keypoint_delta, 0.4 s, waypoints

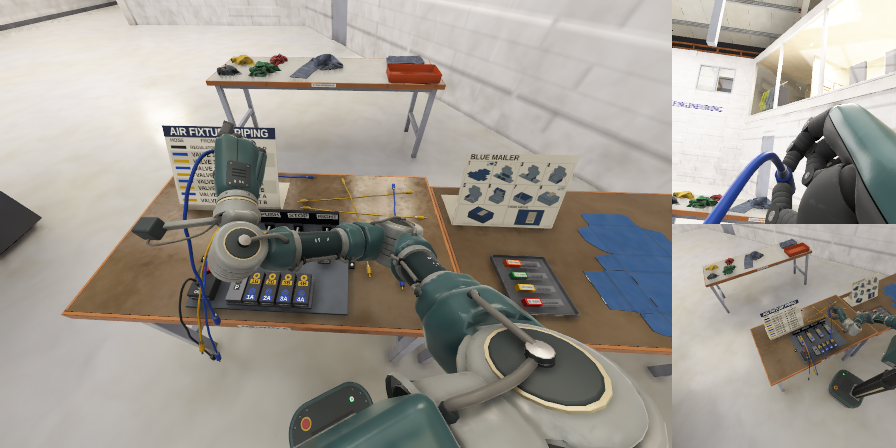R -205 237 377, -42 33 85, 27 -85 46, 2, tips 17 35 107, 18 59 108, 6 44 67, -10 40 60, -19 36 57. Base. Head -23 50. Camera 1562, 0 77 63, 100 0 0

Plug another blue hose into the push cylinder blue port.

R499500499501496502499504498t503523484i505477484m500500500r500500500l500501500 B500500500 E500499
